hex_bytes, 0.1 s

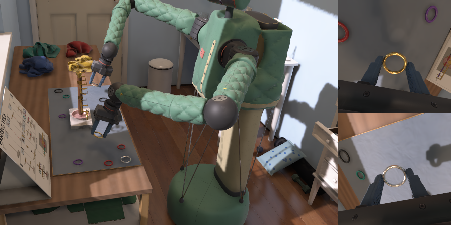R -340 904 1901, -37 92 -11, 88 39 27, 46. L -236 898 1388, -38 92 -11, -88 -39 -27, 47. Base. Camera 973, 4 49 87, 100 -8 0

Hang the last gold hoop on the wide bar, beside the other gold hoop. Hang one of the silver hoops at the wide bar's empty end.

78C7DE7E48EE7FD805AB078F7F37C672D7FB800A9F800800800
